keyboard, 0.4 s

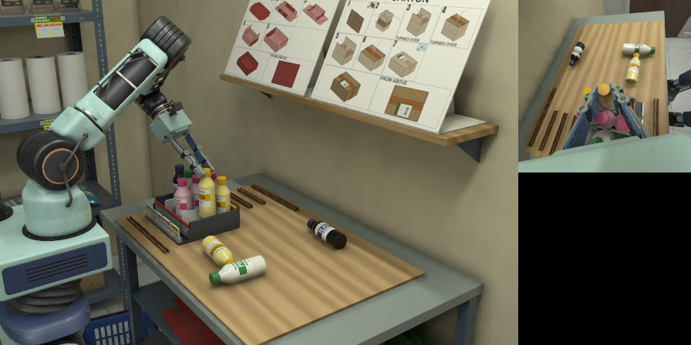R -159 526 1479, 59 71 -38, -54 0 -84, 26. Base. Camera 726, 0 34 94, 100 1 0

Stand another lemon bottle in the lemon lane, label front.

> d1 f31 w1 x26
